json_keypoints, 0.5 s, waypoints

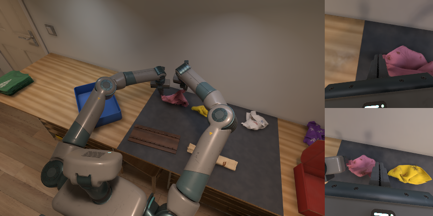R 826 -91 1066, 52 0 -86, 1 -100 1, 2. L 847 82 935, 33 3 -94, 27 -96 6, 2. Base. Camera -45 -238 1820, 64 22 -74, 36 -93 3
{"right": {"points": [763.8, -91.0, 1168.6, 825.7, -80.3, 1065.7, 826.1, -102.5, 1066.0]}, "left": {"points": [808.4, 77.7, 1048.9, 850.5, 71.3, 936.1, 844.5, 92.4, 934.8]}, "base": [0.0, 0.0, 0.000]}

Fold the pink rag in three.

{"right": {"points": [748.2, -101.9, 1202.3, 814.5, -90.6, 1102.1, 814.3, -116.1, 1102.3]}, "left": {"points": [779.1, 99.4, 1133.0, 835.4, 85.6, 1027.2, 825.7, 107.8, 1022.1]}}
